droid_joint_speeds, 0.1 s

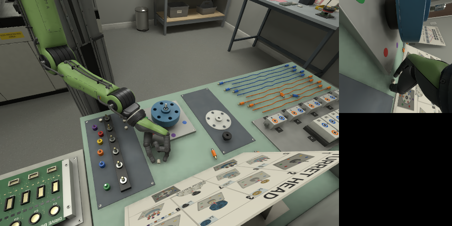R joints 3 12 84 -29 -49, 568 -298 863, 47 -61 -64, 79 61 0, 12, tips 15 28 124, 16 66 126, 7 43 74, -10 41 66. Torso joints 830. Base. Camera 701 -514 1365, -30 60 -74, 87 49 5

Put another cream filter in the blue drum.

[0.00, 0.00, 0.00, 0.00, 0.00, 0.88, 0.000, 0.000, 0.000, -0.006, -0.005, -0.010, 0.000, 0.000, 0.000, 0.000, 0.000, 0.000, 0.000, 0.000, 0.000, 0.00]
